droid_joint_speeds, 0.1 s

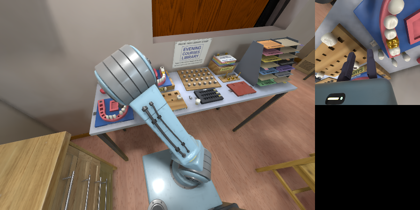R joints -56 31 -39 111 13 50 14, 486 214 1010, 8 1 -100, 41 91 4, 30. Torso joints 552. Base. Head -14 51. Camera 14 166 1534, 61 -16 -78, -25 -97 0

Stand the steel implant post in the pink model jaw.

[0.42, -0.28, 0.08, 0.42, 0.07, -0.50, -0.53, 0.64, 0.000, 0.000, 0.000, 0.00, 0.00, 0.00]
